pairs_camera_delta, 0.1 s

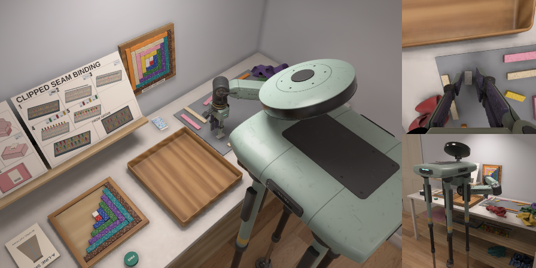R 75 -26 1541, -3 67 74, -58 -61 54, 29. Base. Camera 1203, 2 -67 -74

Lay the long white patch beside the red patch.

position x=+16 y=+4 z=+21 rotation rx=+0.1 ry=+0.2 rz=+0.1
